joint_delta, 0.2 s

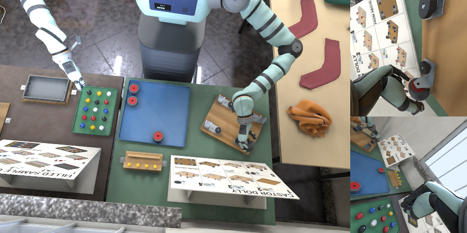R joints 47 102 -42 124 102 -37 16, 473 -296 212, 14 8 -99, 81 57 17, 0, tips 9 36 102, 19 38 104, 3 42 106. L joints 40 69 -49 104 26 -72 46, 572 414 63, 30 71 -63, -92 38 0, 39, tips 13 -4 104, 13 -75 106, 5 -37 62. Torso joints 208. Base. Camera 841 56 1065, -33 2 -94, -13 99 6

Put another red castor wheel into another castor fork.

R499499499499498500500500t500500500i500499500m500499499 L523511504543547468490501t500500500i500500500m500500500 B500500500
